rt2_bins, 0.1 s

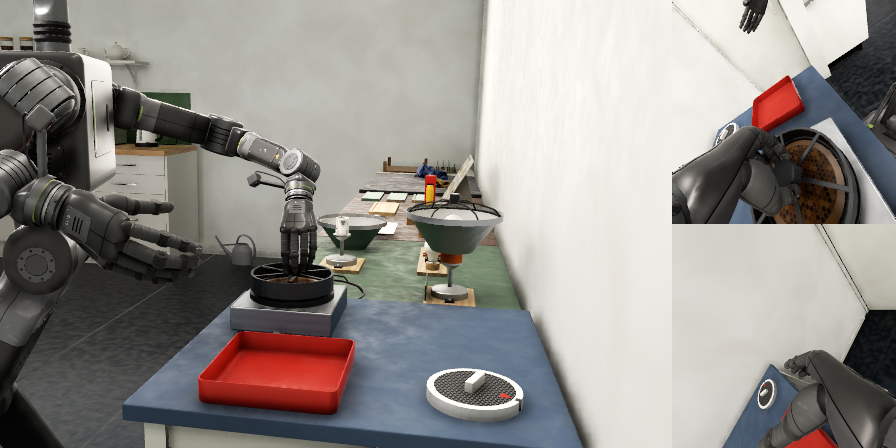R 244 -457 296, 89 43 -18, 35 -87 -34, 96, tips 15 -12 123, 21 106 124, 4 106 125, -13 107 122, -28 104 102. L 434 34 120, 0 0 -100, 14 99 0, 33, tips 15 -22 124, 21 -69 126, 3 -71 126, -13 -63 121, -28 -65 109. Base. Camera 316 -1291 461, 16 97 -19, 99 -16 2

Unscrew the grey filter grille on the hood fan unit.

0 128 128 128 128 128 128 0 128 128 128 128 128 128 128 128 128 128 128 128 128 128 128 128 128 128 128 128 128 208 127 139 132 128 121 130 128 124 130 128 128 128 128 128 128 128 128 128
